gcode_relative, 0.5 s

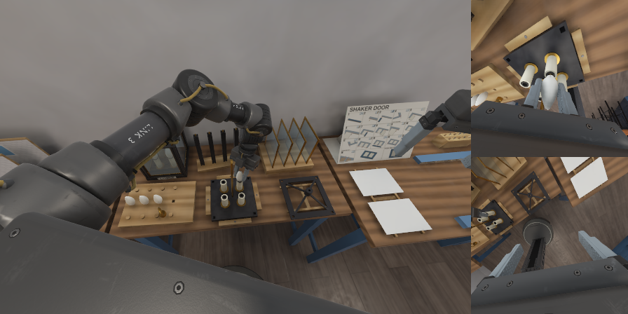R 427 -309 506, 0 0 -100, 0 -100 0, 110. L 512 96 136, -31 11 -94, -35 -94 1, 30. Base. Head 14 52. Camera 123 17 774, 60 15 -79, 25 -97 0

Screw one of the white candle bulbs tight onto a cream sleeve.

T2 G91 G1 X-1.2 Y-1.2 Z-0.4 A0.1 B0.0 C-62.2 S25.8
